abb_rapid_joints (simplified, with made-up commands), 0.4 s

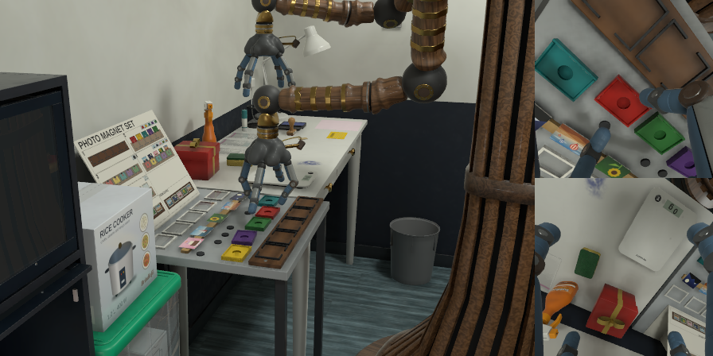R joints 34 52 -73 83 50 -99 -51, 745 -177 302, 0 0 -100, 0 100 0, 195, tips 0 -110 179, 109 0 179, 0 109 179, -109 0 179. L joints -90 25 107 93 -24 -86 -1, 520 164 52, 0 0 -100, -97 -26 0, 60, tips 0 40 179, 144 0 160, 0 -40 179, -144 0 160. Torso joints 597. Base. Camera -343 1548 631, 50 -81 -30, -85 -53 0
T_ROB_R: MoveAbsJ [34.4,52.4,-73.0,82.7,50.0,-98.6,-50.7], v10, fine, tool0;
T_ROB_R: g_MoveTo 195.4;
T_ROB_R: Set_thumb [0.0,-109.6,178.9];
T_ROB_R: Set_index [109.4,0.0,179.0];
T_ROB_R: Set_middle [0.0,109.4,179.0];
T_ROB_R: Set_ring [-109.4,0.0,179.0];
T_ROB_L: MoveAbsJ [-90.3,24.9,107.1,93.2,-23.9,-85.6,-1.4], v10, fine, tool0;
T_ROB_L: g_MoveTo 60.2;
T_ROB_L: Set_thumb [0.0,40.2,178.7];
T_ROB_L: Set_index [143.9,0.0,159.5];
T_ROB_L: Set_middle [0.0,-39.6,178.7];
T_ROB_L: Set_ring [-143.9,0.0,159.6];
Set_torso [597.0];
Set_base [0.0,0.0,0.0];

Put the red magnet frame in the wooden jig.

T_ROB_L: MoveAbsJ [-89.6,24.5,107.0,90.7,-23.4,-83.4,-0.9], v50, fine, tool0;
T_ROB_L: g_MoveTo 60.3;
T_ROB_L: Set_thumb [0.0,39.8,178.2];
T_ROB_L: Set_index [146.8,0.0,156.7];
T_ROB_L: Set_middle [0.0,-39.8,178.6];
T_ROB_L: Set_ring [-146.8,0.0,156.7];
Set_base [-0.1,-0.1,0.0];
